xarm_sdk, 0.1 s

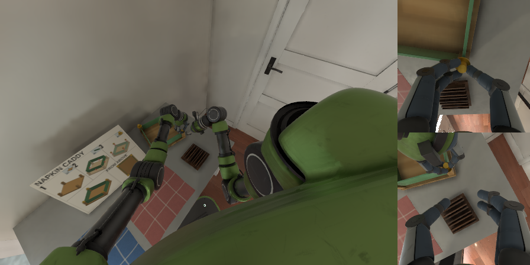R 489 -238 983, 38 1 -92, -4 -100 -2, 50, tips 0 -34 146, 12 33 147, -12 33 147. L 596 -194 891, -1 5 -100, 17 -98 -5, 6, tips 0 12 144, 12 -14 146, -12 -9 146. Base. Camera 93 -36 1657, 47 -27 -84, -50 -87 0
right.set_servo_cartesian([489.4, -237.8, 983.1, -178.6, -22.6, -2.7])
right.set_gripper_position(339)
right.move_thumb(0.0, -34.3, 145.7)
right.move_index(11.5, 33.1, 146.5)
right.move_middle(-11.5, 33.1, 146.5)
left.set_servo_cartesian([595.6, -193.6, 891.0, -177.2, 0.2, 9.6])
left.set_gripper_position(43)
left.move_thumb(0.0, 12.1, 143.9)
left.move_index(11.5, -13.6, 145.5)
left.move_middle(-11.5, -9.2, 146.0)
base.move(0.0, 0.0, 0.0)

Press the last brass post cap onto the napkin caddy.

right.set_servo_cartesian([490.3, -238.2, 982.6, -178.6, -22.5, -2.8])
right.set_gripper_position(340)
right.move_thumb(0.0, -34.6, 145.7)
right.move_index(11.5, 33.1, 146.1)
right.move_middle(-11.5, 33.1, 146.1)
left.set_servo_cartesian([595.1, -192.5, 881.2, -176.9, 0.4, 9.6])
left.set_gripper_position(0)
left.move_thumb(0.0, 2.9, 140.4)
left.move_index(11.5, -2.9, 141.8)
left.move_middle(-11.5, -3.9, 144.4)
